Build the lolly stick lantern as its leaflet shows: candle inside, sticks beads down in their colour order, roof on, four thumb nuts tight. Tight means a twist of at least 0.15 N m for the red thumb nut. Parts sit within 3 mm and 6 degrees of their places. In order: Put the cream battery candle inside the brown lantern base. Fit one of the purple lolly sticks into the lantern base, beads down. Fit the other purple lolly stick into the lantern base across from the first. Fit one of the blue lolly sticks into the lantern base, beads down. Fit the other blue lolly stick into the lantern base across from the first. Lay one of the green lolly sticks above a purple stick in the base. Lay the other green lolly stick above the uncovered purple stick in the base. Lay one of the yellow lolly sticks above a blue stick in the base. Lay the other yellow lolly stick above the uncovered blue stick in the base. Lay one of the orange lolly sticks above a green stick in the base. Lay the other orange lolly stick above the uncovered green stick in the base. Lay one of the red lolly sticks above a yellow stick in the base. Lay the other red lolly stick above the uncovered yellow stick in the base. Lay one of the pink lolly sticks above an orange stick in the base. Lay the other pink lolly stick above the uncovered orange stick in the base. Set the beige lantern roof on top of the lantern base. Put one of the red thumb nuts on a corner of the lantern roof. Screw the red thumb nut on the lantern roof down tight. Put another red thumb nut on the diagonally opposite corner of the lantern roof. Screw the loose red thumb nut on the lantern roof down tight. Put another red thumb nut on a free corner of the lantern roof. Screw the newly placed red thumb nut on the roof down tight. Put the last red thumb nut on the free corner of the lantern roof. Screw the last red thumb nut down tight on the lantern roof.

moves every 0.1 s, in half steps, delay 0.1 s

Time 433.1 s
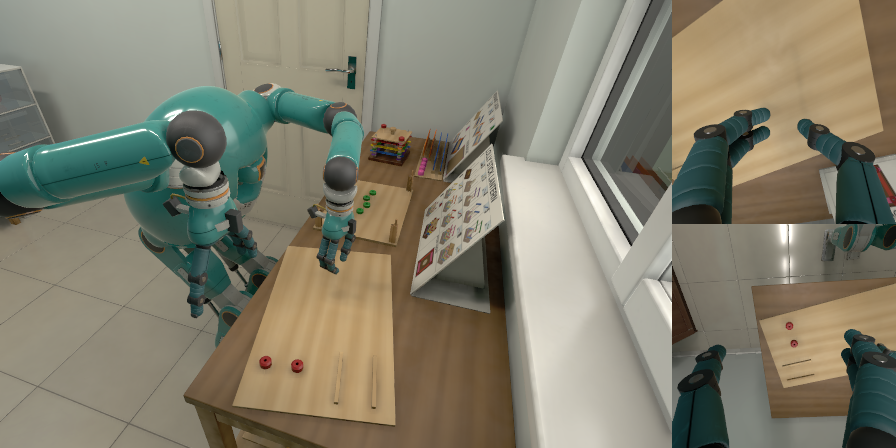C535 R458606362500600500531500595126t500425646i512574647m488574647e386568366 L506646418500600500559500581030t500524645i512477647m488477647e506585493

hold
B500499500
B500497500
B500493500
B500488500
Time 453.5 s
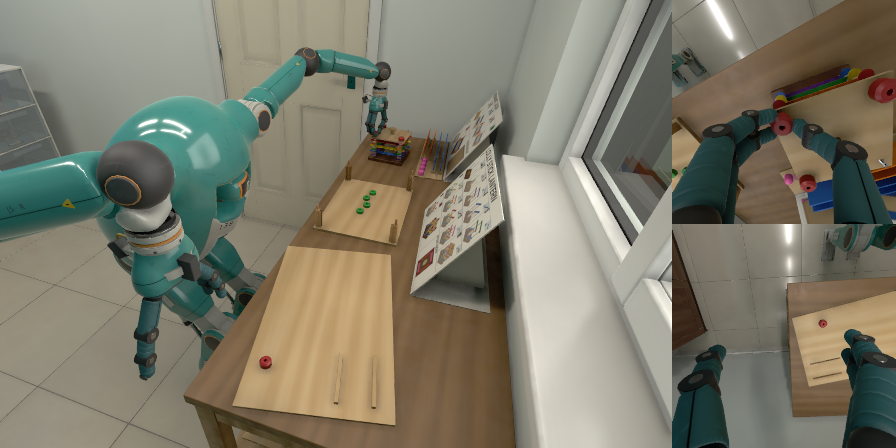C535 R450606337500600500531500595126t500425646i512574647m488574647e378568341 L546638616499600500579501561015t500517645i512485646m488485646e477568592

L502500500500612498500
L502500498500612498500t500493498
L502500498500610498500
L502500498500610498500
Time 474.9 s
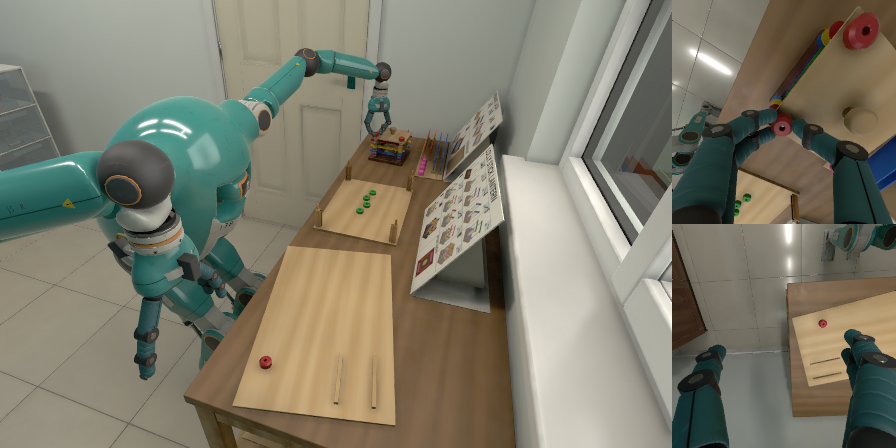C535 R450606337500600500531500595126t500425646i512574647m488574647e378569341 L547639616500600500598500519015t500517644i512485645m488484646e477568593

L500500498502612500500
L500500498502612500500
L498500498500610500500
L498500500500610498500
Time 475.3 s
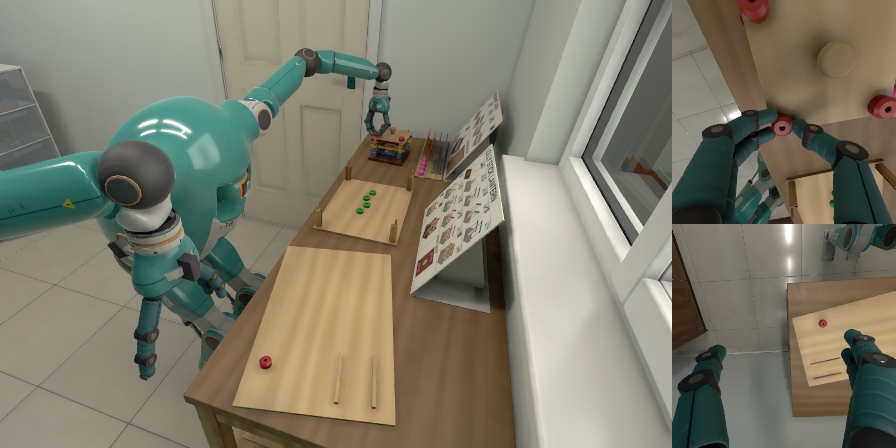C535 R450606337500600500531500595126t500425646i512574647m488574647e378569341 L547639616500600500573501431015t500517644i512485645m488484646e477568593

L498500500500610498500
L498500500500610500500
L498500500500612500500
L498500500500612500500
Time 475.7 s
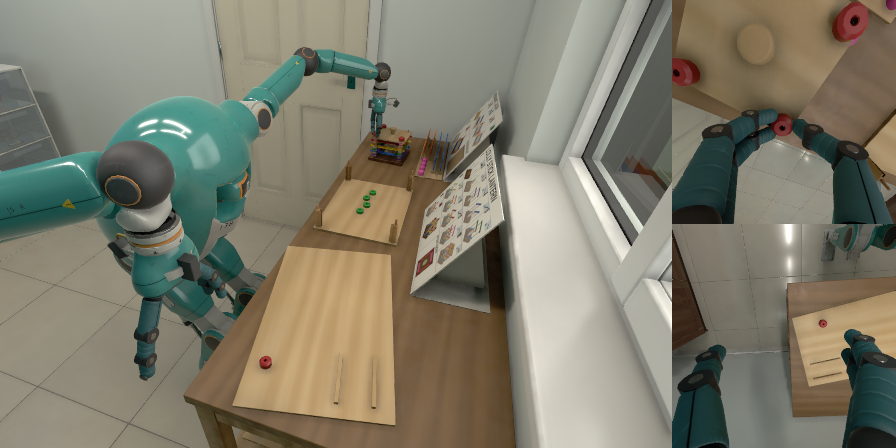C535 R450606337500600500531500595126t500425646i512574647m488574647e378569341 L546639615500600500508500400015t500517644i512485645m488484646e476568593

L498500502502610500500
L498500502502610498500t500489496i500508497m500509497
L498500502500604498500t500492497i500506498m500507498
L500500502500564500500t500497499i500502499m500502499
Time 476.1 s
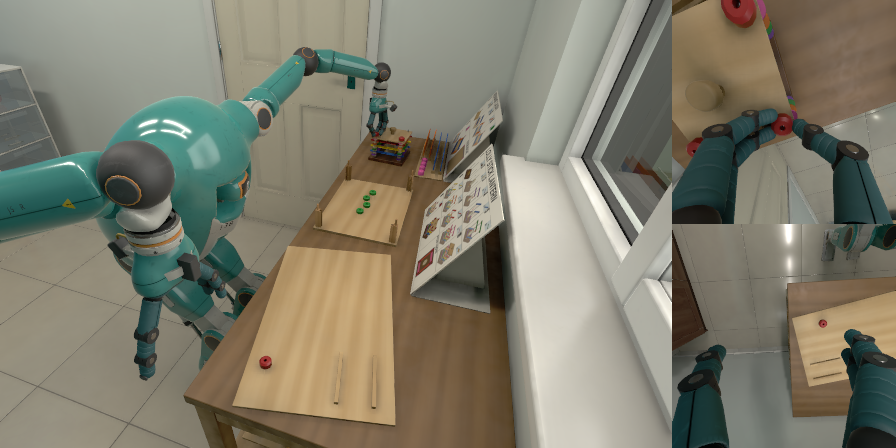C535 R450606337500600500531500595126t500425646i512574647m488574647e378569341 L546639615500600500424500435015t500517644i512485645m488484646e476567593

L500500502500522500500t500501500i500499500m500499500
L500500500500504500500t500502500i500498500m500498500
Lt500503500i500497500m500497500
L500500500
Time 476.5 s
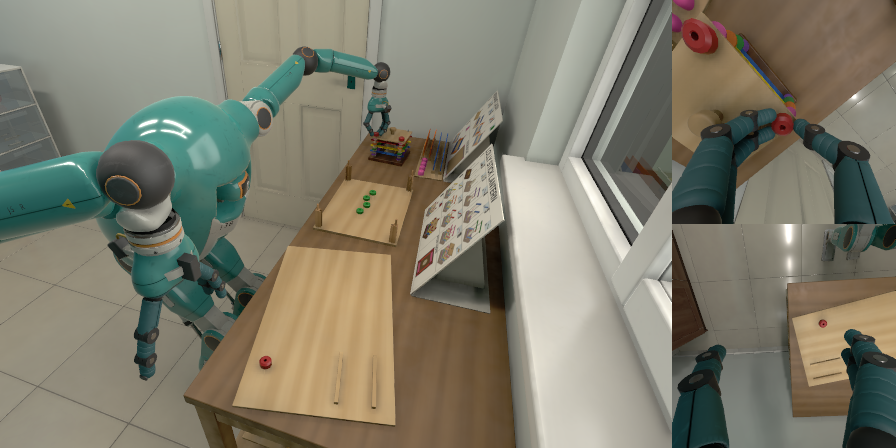C535 R450606337500600500531500595126t500425646i512574647m488574647e378569341 L546638615500600500408500460020t500519645i512483646m488482646e475567593

Lm500498500
Lt500501500i500498500m500498500
Lt500501500i500497500m500498500
Lt500502500i500497500m500498500
Li500498501
Lt500501501
hold
L500500500500492500500
L500500500500454500500
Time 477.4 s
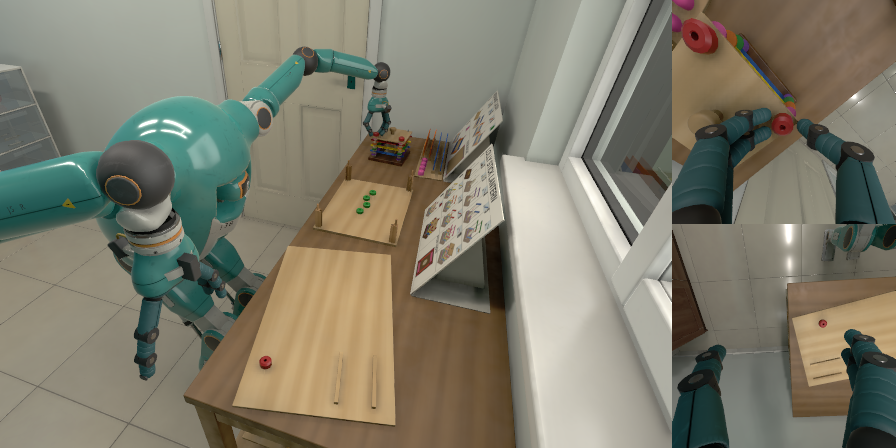C535 R450606337500600500531500595126t500425646i512574647m488574647e378569341 L546638615500600500408500460028t500523646i512478647m488478646e475567593

L502500498498412502500
L502500498498394502500
L502500498500390500500
L502500500500390500500
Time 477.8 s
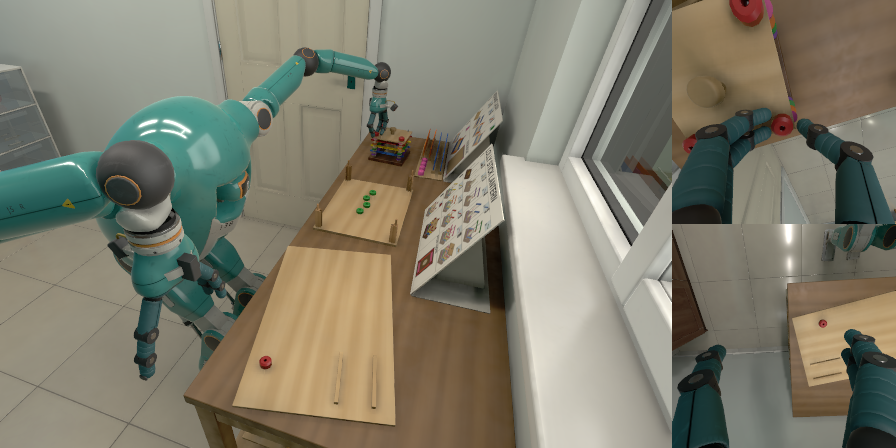C535 R450606337500600500531500595126t500425646i512574647m488574647e378569341 L546639615500600499443499418028t500523646i512478647m488478646e476568593

L502500500500390500500
L502500502500390502500
L504498503498388500500
L502500502498390500500e499506504
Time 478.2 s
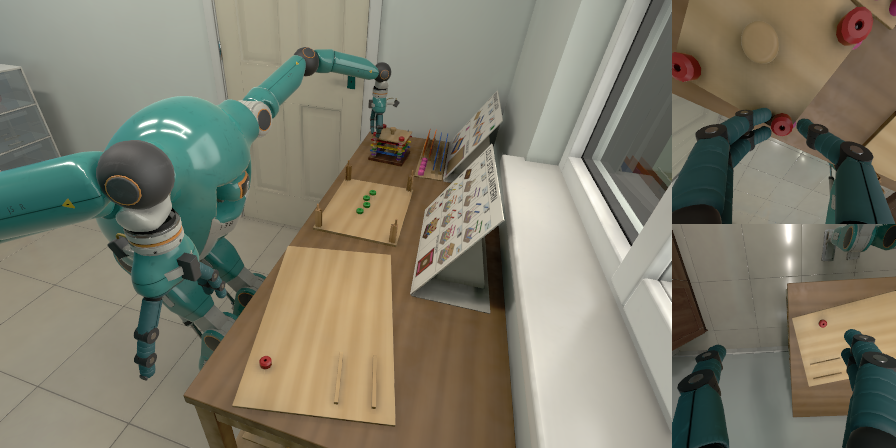C535 R450606337500600500531500595126t500425646i512574647m488574647e378569341 L547638615500600500523500403028t500523646i512478647m488478646e476568593

L502500502500390500500
L502502500500390502500
L500502502500390502500
L500500502500390500500
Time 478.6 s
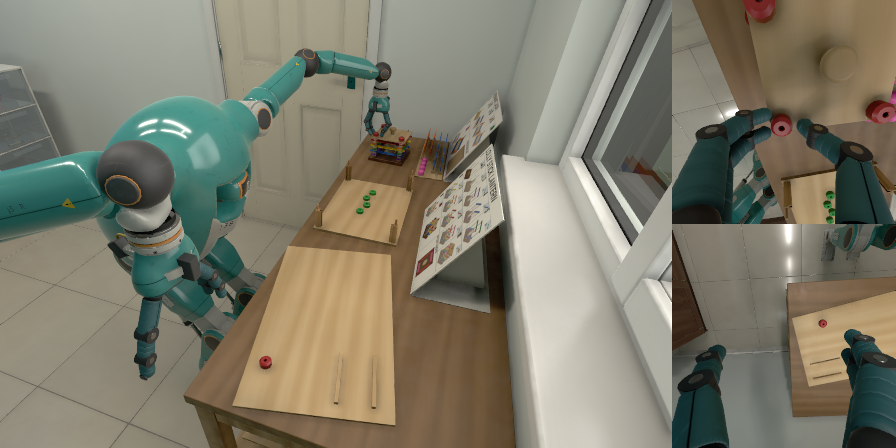C535 R450606337500600500531500595126t500425646i512574647m488574647e378568341 L547639616500600500588500452028t500523646i512478647m488478646e477569593

L498498502500390500500
L498498502498388500500
L498500502498390500500
L498500502500390502500
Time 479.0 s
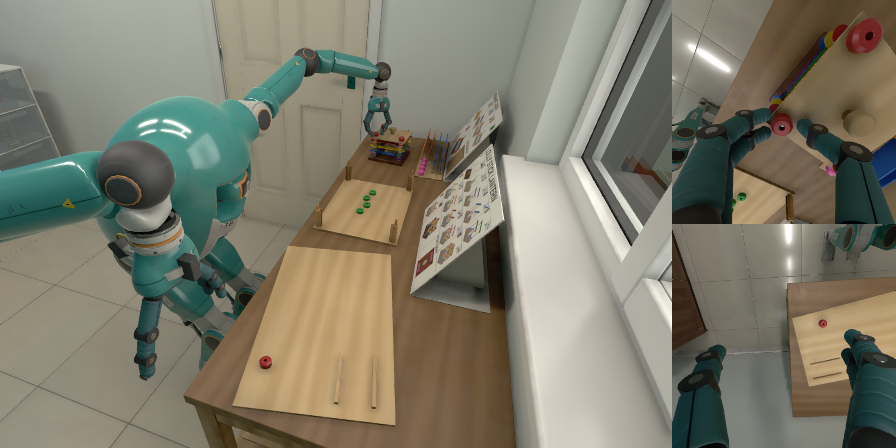C535 R450606337500600500531500595126t500425646i512574647m488574647e378568341 L547638616500600500594500534028t500523646i512478647m488478646e476568593

L498500500500390502500
L498500500500390500500
L498500500498390500500
L498500500498390500500
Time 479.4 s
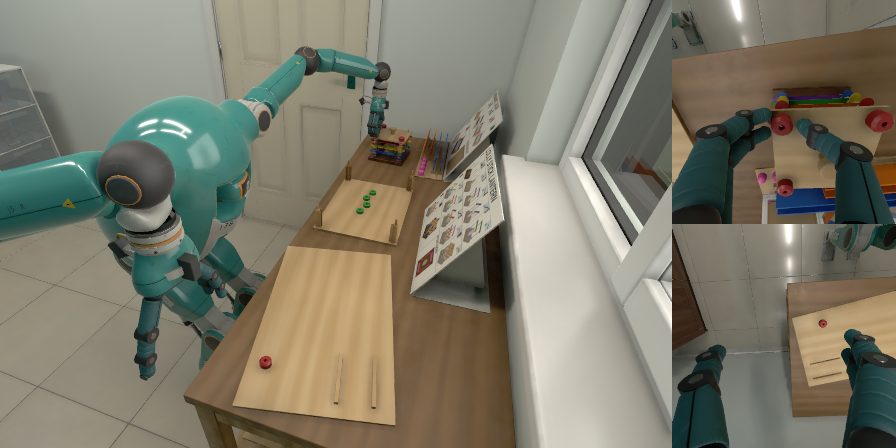C535 R450606337500600500531500595126t500425646i512574647m488574647e378568341 L546638616500600500538500592028t500523646i512478647m488478646e477566592

L498500500500390502500
L498500498500390502500e500500500
L498500498498390500500
L498500498498390500500
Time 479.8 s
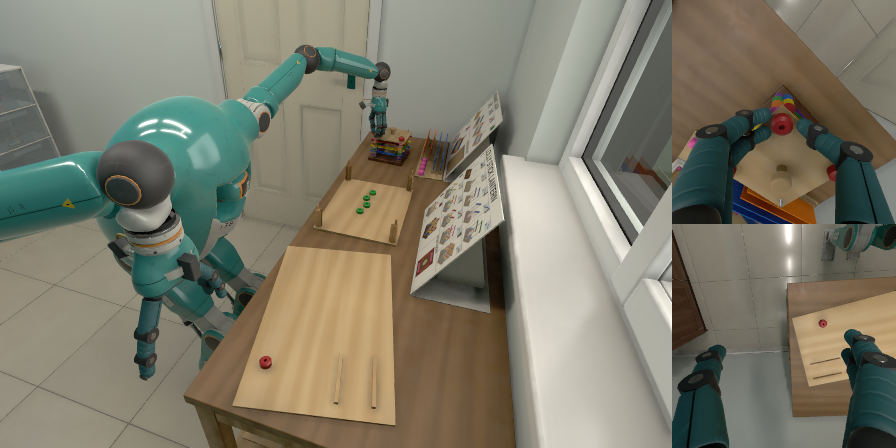C535 R450606337500600500531500595126t500425646i512574647m488574647e378568341 L546638616500600500456500590028t500523646i512478647m488478646e477565591

L498500498500388502500
L500500498500388502500
L502500498500398500500t500495500i500504500m500504500
L502500498500438500500t500494500i500505500
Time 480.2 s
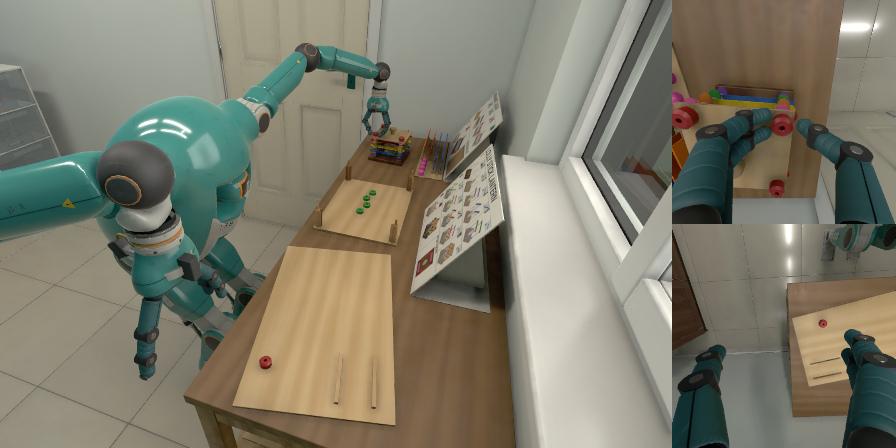C535 R450606337500600500531500595126t500425646i512574647m488574647e378568341 L545638616499600500404499527028t500523646i512478647m488478646e477564590

L500500500500478500500t500494500i500505500m500504500
Lt500495500i500505500m500504500
Lt500499500i500505500m500504500
Lt500498499i500501500m500501500
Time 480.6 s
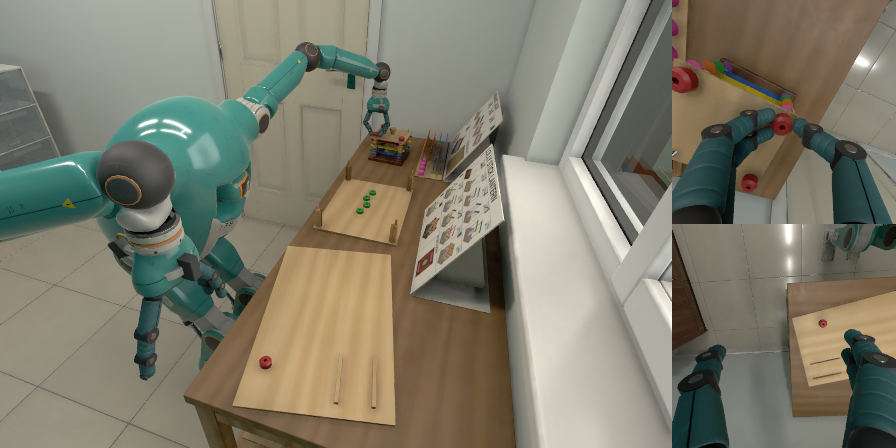C535 R450606337500600500531500595126t500425646i512574647m488574647e378568341 L546638616500600500400500500018t500518646i512483647m488482647e478563589

Lt500490496i500505498m500506498
Lt500482492i500510495m500511495
Lt500481492i500512495m500513495
hold
L500500500t500488496i500507498m500508498
Lt500487495i500508497m500509497
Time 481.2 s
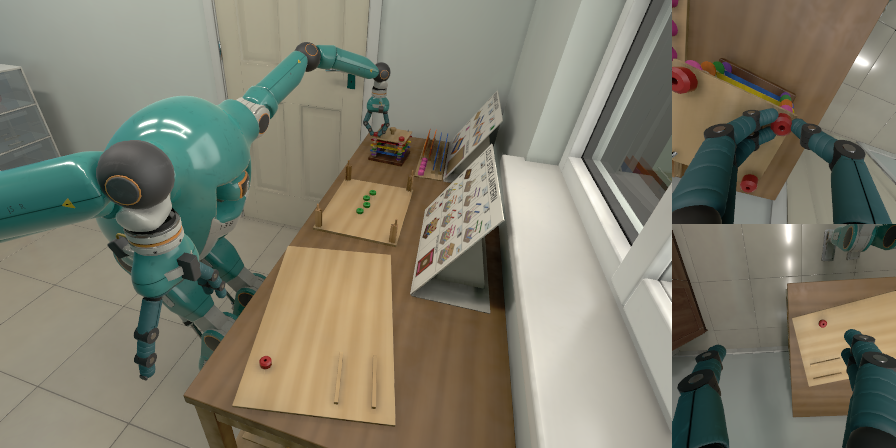C535 R450606337500600500531500595126t500425646i512574647m488574647e378568341 L545639616500600500400500500013t500515645i512486646m488484646e478563589

L502502500500506500500t500488495i500507497m500508497
L502504500500538500500t500489495m500508497
L500504500500574500500t500488495
L500504502500592500500t500486494i500508497m500509497
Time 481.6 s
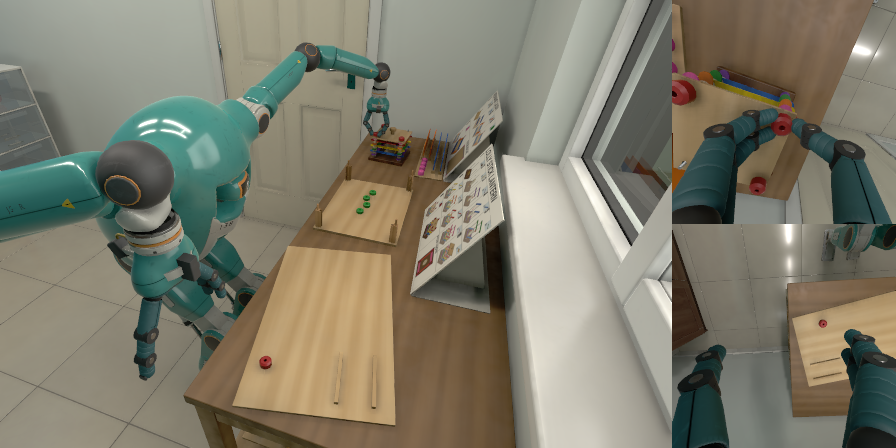C535 R450606337500600500531500595126t500425646i512574647m488574647e378568341 L546639616500600500402500519014t500516645i512486646m488484646e478564590

L500504502500594500500t500484493i500510496m500511496
L500504502500594500500t500482492i500511496m500512496
L502504500500594500500i500512496
L502504500500594500500
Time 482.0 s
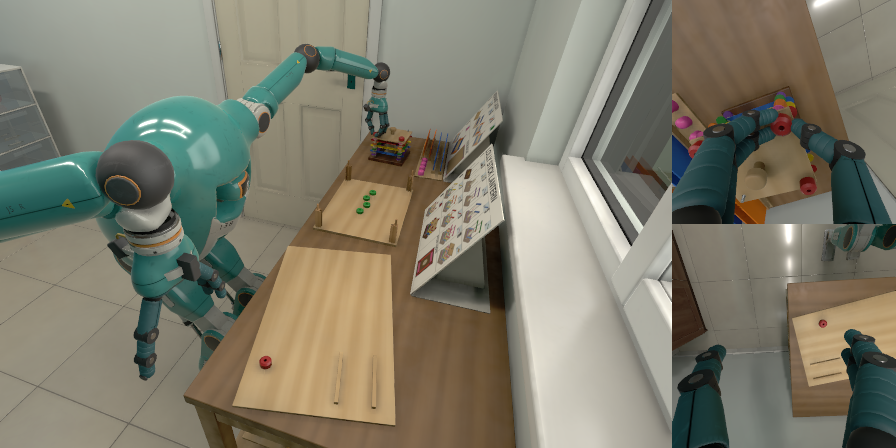C535 R450606337500600500531500595126t500425646i512574647m488574647e378568341 L546639616500600500438500578013t500515645i512486646m488484646e477565591

L502504500500594500500
L502504500500594500500
L502504500500594500500
L502504500500594500500
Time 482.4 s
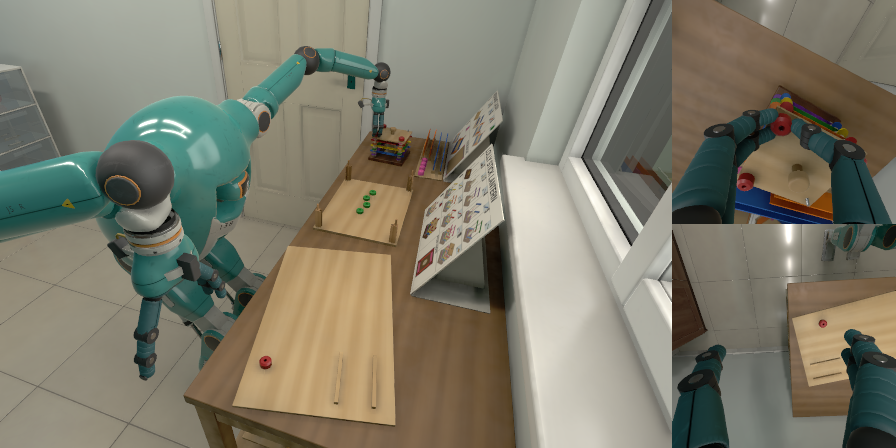C535 R450606337500600500531500595126t500425646i512574647m488574647e378568341 L546639616500600500495500600013t500515645i512486646m488484646e477567592

L502504500500594498500
L502504498502596498500t500484493i500511496
L500502498502588500500
L500504500500554500500
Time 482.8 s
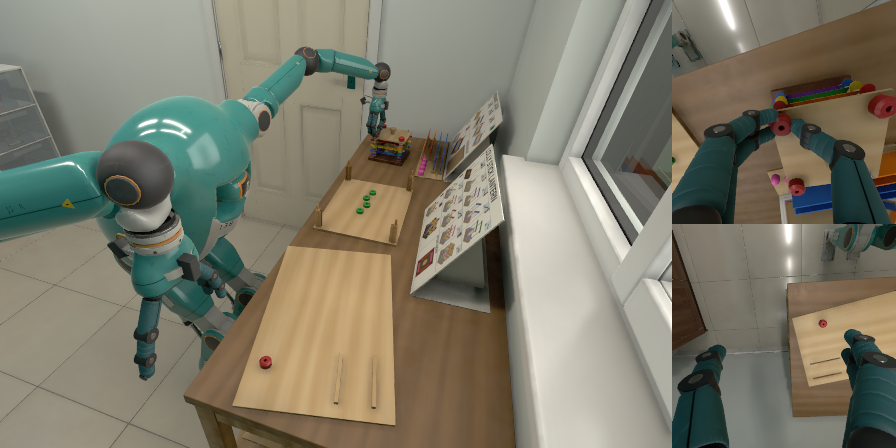C535 R450606337500600500531500595126t500425646i512574647m488574647e378568341 L546639616500600500568500574013t500515645i512486646m488484646e477567592

L500504500500520500500
hold
hold
L500504500500522500500
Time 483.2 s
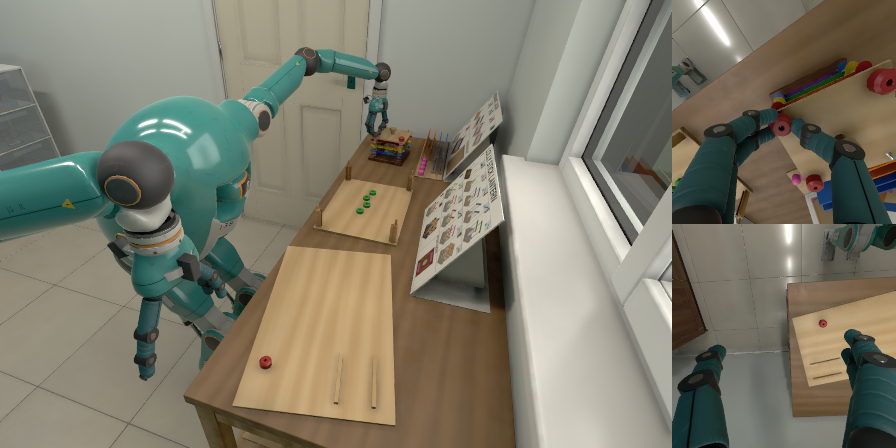C535 R450606337500600500531500595126t500425646i512574647m488574647e378568341 L547639616500600500579500561013t500515645i512486646m488484646e477568592

L500504500500546500500
L500506500500554500500
L500506498500556500500
L500504498500556500500
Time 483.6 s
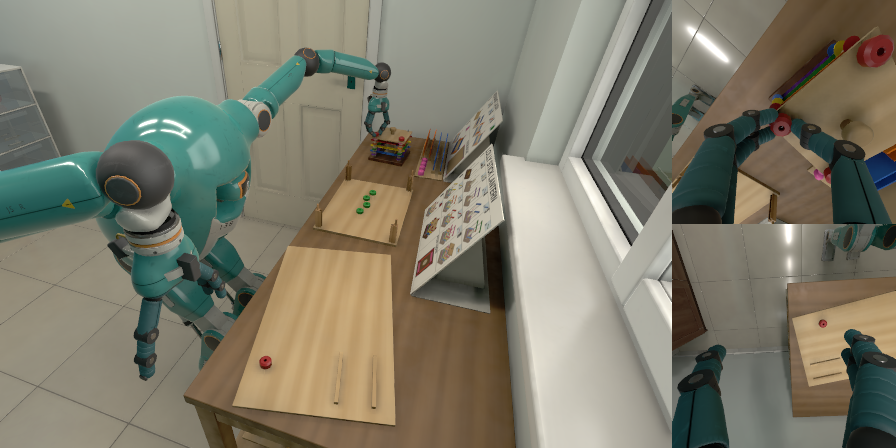C535 R450606337500600500531500595126t500425646i512574647m488574647e378568341 L547639616500600500594500533013t500515645i512486646m488484646e477568593

L500504500500556500500
L500504500502558500500
L498504498502552500500
L498504500500532500500
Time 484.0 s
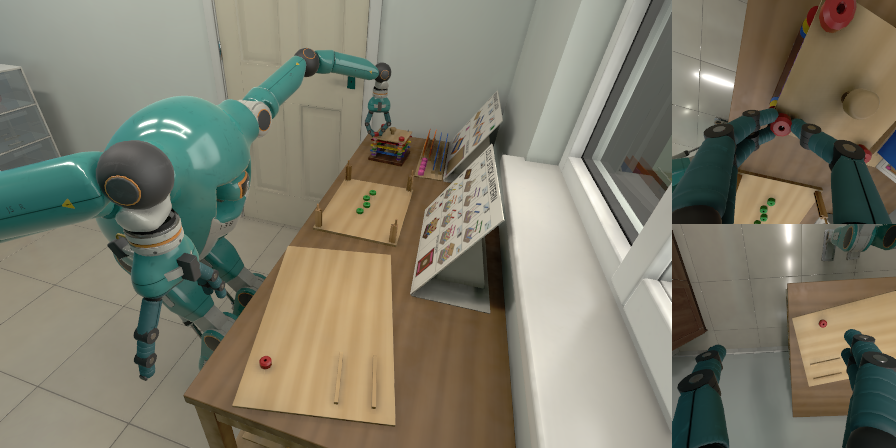C535 R450606337500600500531500595126t500425646i512574647m488574647e378568341 L547639616500600500600500491013t500515645i512486646m488484646e477568593

hold
hold
hold
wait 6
L500506500500504500500
